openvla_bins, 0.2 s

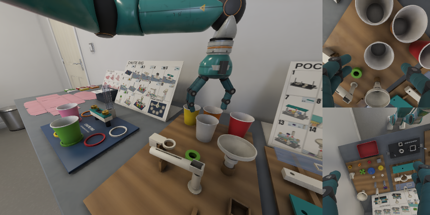R 358 -6 -230, 0 92 40, -70 -29 66, 126, tips 0 -75 146, 12 74 147, -12 74 147. L 149 -6 344, 0 91 41, 100 -2 7, 90, tips 0 54 145, 12 -53 147, -12 -53 147. Base. Head 46 24. Camera 271, 0 -91 -41

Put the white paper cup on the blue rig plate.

128 128 128 128 128 128 255 128 128 128 128 128 128 128 128 128 133 135 132 128 128 128 183 128 128 128 128 128 128 128 128 128 128 128 128 128 128
